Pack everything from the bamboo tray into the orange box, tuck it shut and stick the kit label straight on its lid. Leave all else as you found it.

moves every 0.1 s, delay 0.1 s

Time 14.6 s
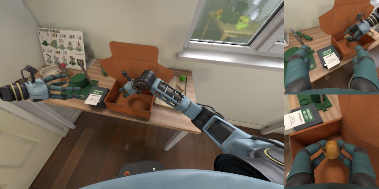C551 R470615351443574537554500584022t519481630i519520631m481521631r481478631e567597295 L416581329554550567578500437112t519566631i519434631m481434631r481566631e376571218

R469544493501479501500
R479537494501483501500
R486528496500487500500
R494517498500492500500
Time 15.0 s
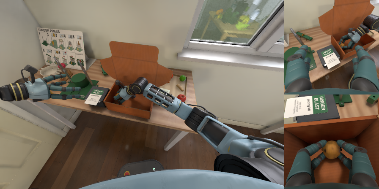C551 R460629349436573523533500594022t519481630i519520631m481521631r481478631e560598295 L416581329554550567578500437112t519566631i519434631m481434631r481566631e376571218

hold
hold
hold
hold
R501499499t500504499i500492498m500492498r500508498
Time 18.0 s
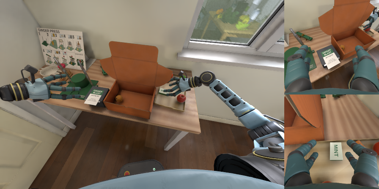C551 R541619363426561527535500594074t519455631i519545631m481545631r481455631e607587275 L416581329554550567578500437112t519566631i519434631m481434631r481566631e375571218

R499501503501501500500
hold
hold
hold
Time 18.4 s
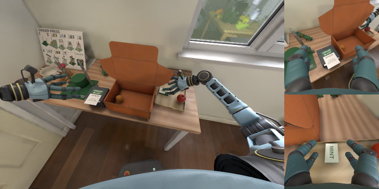C551 R540621366426561528535500594074t519455631i519545631m481545631r481455631e604588277 L416581329554550567578500437112t519566631i519434631m481434631r481566631e375571218

R496506501t499511500i500488500m500488500r500511500
R492513503500499500500
R488519504500498500500t500511500i500489500m500488500r500511500
R488522504500498500500t500512500i500488500m500488500r500512500
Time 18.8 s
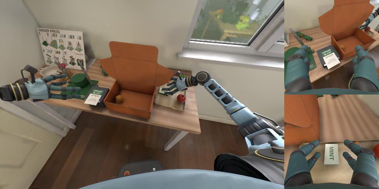C551 R538623367426561528535500594056t518464631i519536631m481537631r481463631e603589278 L416581329554550567578500437112t519566631i519434631m481434631r481566631e375571218

R490521503t500511500i500488500m500488500r500512500
R493518501t500503499i500496499m500496499r500504499
R497511500t500506498i500490498m500490498r500510498
Rt500505498i500491497m500489497r500511497
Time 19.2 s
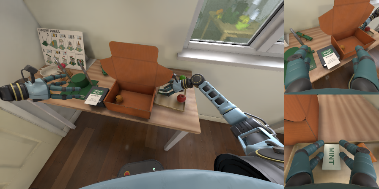C551 R535630368425561527533500594037t518473631i519527631m481529631r481470631e599592280 L416581329554550567578500437112t519566631i519434631m481434631r481566631e375571218

R500504500
hold
Ri500498500m500489498r500511498
hold
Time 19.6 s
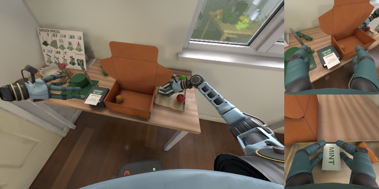C551 R535631369425561527534500594023t519479629i519518629m481528631r481471631e598592280 L416581329554550567578500437112t519566631i519434631m481434631r481566631e375571218

hold
hold
hold
hold
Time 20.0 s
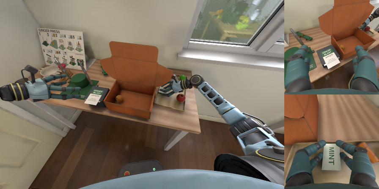C551 R535630369425561527534500594023t519479629i519518629m481528631r481471631e598592281 L416581329554550567578500437112t519566631i519434631m481434631r481566631e375571219

hold
hold
R503491497
R506478493499501499500
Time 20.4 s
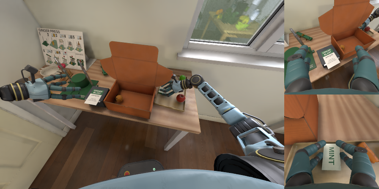C551 R535630369425561527534500594023t519479629i519518629m481528631r481471631e598592281 L416581329554550567578500437112t519566631i519434631m481434631r481566631e375571219

R512462482499503499500
R517453470499505498500
R520454456498507498500e545461465
R518460448497508498500e547448460
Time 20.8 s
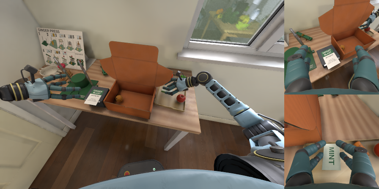C551 R539619362428563530538500593023t519479629i519518629m481529631r481471631e606588275 L416581329555550567578500437112t519566631i519434631m481434631r481566631e375571218

R509469448495510497500
R499475453495510497500
R490480458495511496500
R476482466494512496500
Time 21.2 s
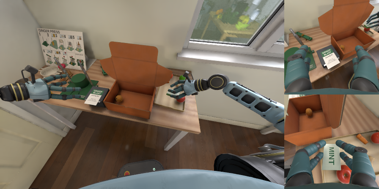C551 R543609346435567536550502587023t519479629i519518629m481529631r481471631e620569264 L416581329555550567578500437112t519566631i519434631m481434631r481566631e375571218

R462483475493514496500
R450484488493517495500
R441487499493519494500
R433491507494520494500
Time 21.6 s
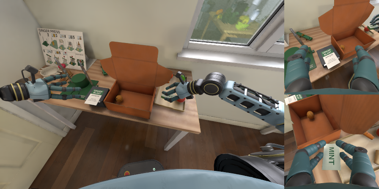C551 R531604339445574540564505577022t519479629i519518629m481529631r481471631e620567265 L416581329554550567578500437112t519566631i519434631m481434631r481566631e375571219

R429498510494521493500
R430507509494521493500
R433518507493521493500
R439530504493521493500
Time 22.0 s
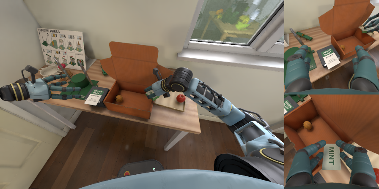C551 R508605342462581545581505559022t519479629i519518629m481529631r481471631e596590285 L416581329554550567578500437112t519566631i519434631m481434631r481566631e375571218

R446541502493521493500
R456549500494519494500e442514510
R467554500495517495500e456512502
R478551501496513496500
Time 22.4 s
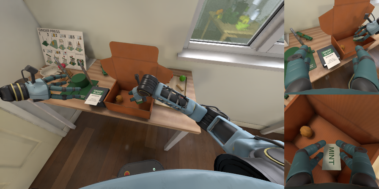C551 R490618343480587545593502538022t519479629i519518629m481529631r481471631e571596294 L416581329554550567578500437112t519566631i519434631m481434631r481566631e376571218

R489542501497509497500
R496529500498505499500
hold
hold
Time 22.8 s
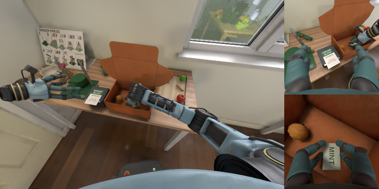C551 R485631343488589544596499528022t519479629i519518629m481529631r481471631e562599293 L416581329554550567578500437112t519566631i519434631m481434631r481566631e376571218

R502503500
hold
hold
hold
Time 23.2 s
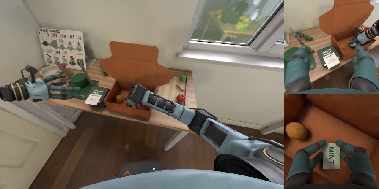C551 R485632344488589544596500527022t519479629i519518629m481529631r481471631e562600293 L416581329554550567578500437112t519566631i519434631m481434631r481566631e376571218

hold
hold
R502501500
hold
hold
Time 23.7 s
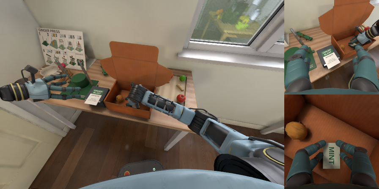C551 R486632344487589544596500528022t519479629i519518629m481529631r481471631e563600293 L416581329554550567578500437112t519566631i519434631m481434631r481566631e376571218

R501500499
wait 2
R501499499t500498500i500502500m500491498r500509498
R501497499t500490502i500511502m500501500r500501500
R503487500500498500500t500482502i500521502m500511500r500490500
R506475501501495501500t500481501i500523502m500514500r500487500
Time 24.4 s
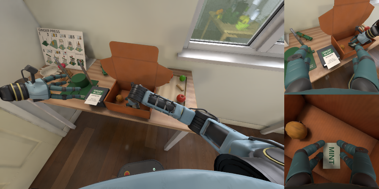C551 R486632343487589544596500528033t519473631i519522630m481530631r481470631e563600293 L416581329554550567578500437112t519566631i519434631m481434631r481566631e376571218

R514459502502490502500m500513500r500487500
R522448501503487503500m500507500r500492500e527485509
R533444500504484503500r500497500
R542447497504482504500
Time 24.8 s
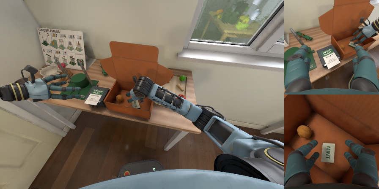C551 R492615344479587545591502541068t518458631i519542631m481543631r481457631e571595295 L416581329555550567578500437112t519566631i519434631m481434631r481566631e376571218

R551457492504480504500
R559467487504479504500
R564479484504478504500
R567488483504478504500
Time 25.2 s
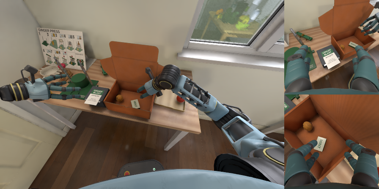C551 R507604342466584542581503559069t518457631i519542631m481543631r481457631e586592292 L416581329555550567578500437112t519566631i519434631m481434631r481566631e376571218

R569496484504479504500e577459442
R569501487504480504500
R563505491504482503500
R555507495504484503500e542413459
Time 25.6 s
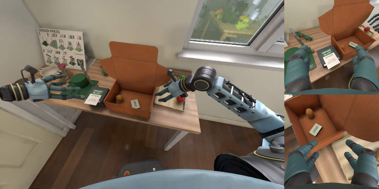C551 R529603337452580536564504577069t518457631i519543631m481543631r481457631e612580274 L416581329555550567578500437112t519566631i519434631m481434631r481566631e375571218

R549510500503485502500e526393477 Le499498501
R553513509503486502500e512406487
R561517518504487503500
R564521525505487503500
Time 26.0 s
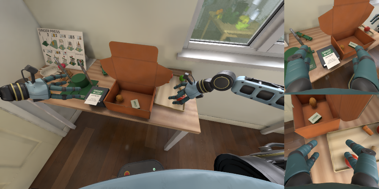C551 R547607338443577529548503587069t518457631i519543631m481543631r481457631e623549263 L416581329555550567578500437112t519566631i519434631m481434631r481566631e375571218

R558524526504486503500
R544526524503487502500
R528524518502489502500
R513516510
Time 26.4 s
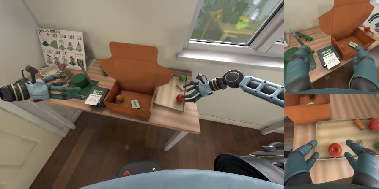C551 R565615347436574523535500594069t518457631i519543631m481543631r481457631e623552263 L416581329554550567578500437112t519566631i519434631m481434631r481566631e375571218

hold
hold
hold
hold
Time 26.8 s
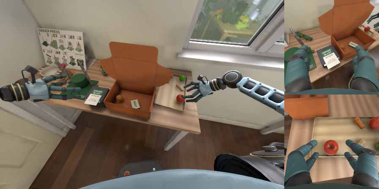C551 R567618349435573521531500595069t518457631i519543631m481543631r481457631e622560265 L416581329554550567578500437112t519566631i519434631m481434631r481566631e375571218

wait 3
R499499498
hold
R499499499
hold
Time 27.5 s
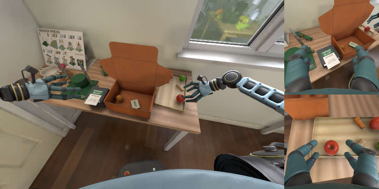C551 R567618348435573521531500595069t518457631i519543631m481543631r481457631e622560265 L416581329554550567578500437112t519566631i519434631m481434631r481566631e375571218

hold
hold
R496509500t500505500i500496500m500495500r500505500
R492518501
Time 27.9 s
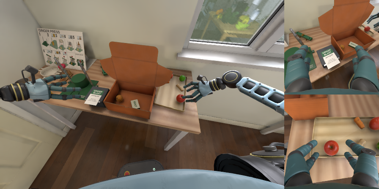C551 R567618349435573521531500595069t518457631i519543631m481543631r481457631e622560265 L416581329554550567578500437112t519566631i519434631m481434631r481566631e375571218

R489527502500499500500t500505500i500496500m500495500r500505500
R488530503t500505500i500496500m500495500r500505500
R490529502t500505500i500495500m500495500r500505500
R493524501t500505500m500495500r500505500
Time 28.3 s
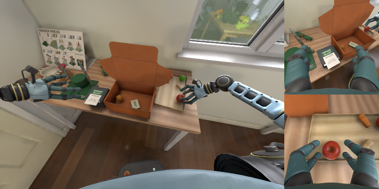C551 R563627350435573520530500595058t518464631i519538631m481537631r481463631e620567266 L416581329554550567578500437112t519566631i519434631m481434631r481566631e375571218

R497515500t500505500i500495500m500495500r500505500
Rt500505500i500495500m500495500r500505500
Rt500505500i500495500m500495500r500505500
Rt500505500i500495500m500495500r500505500
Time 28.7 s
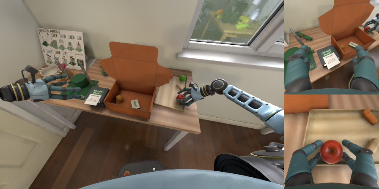C551 R562632350435573520530500595045t518471631i519532631m481531631r481469631e618572267 L416581329554550567578500437112t519566631i519434631m481434631r481566631e375571218

Rt500505500i500494500m500495500r500505500
Rt500505500i500494500m500499500r500502500
Rt500499500i500494500r500499500
Rt500502499i500496499m500496499r500504499
